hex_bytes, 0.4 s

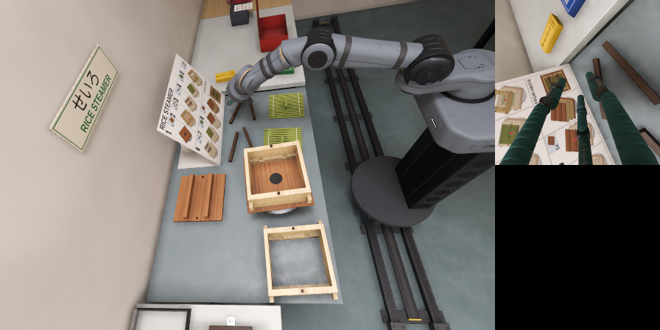R -189 733 814, -39 73 56, 92 34 19, 50. Base. Camera 813, -13 85 51, 99 16 0

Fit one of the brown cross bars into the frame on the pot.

8088197F97EE80A814738800800800
